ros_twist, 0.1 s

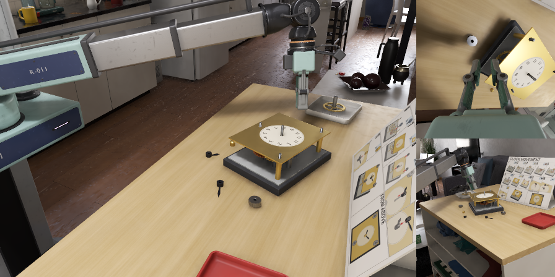R 786 411 109, 17 -21 -96, 40 -88 26, 20. Base. Camera 996 -444 489, -44 75 -50, 87 50 -1

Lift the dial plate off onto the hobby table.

twist: {linear: {x: -0.129, y: -0.106, z: 0.037}, angular: {x: -1.24, y: -1.04, z: 0.52}}
gripper: {position: 0.020}
cmd_vel: {linear: {x: 0.000, y: 0.000}, angular: {z: 0.00}}
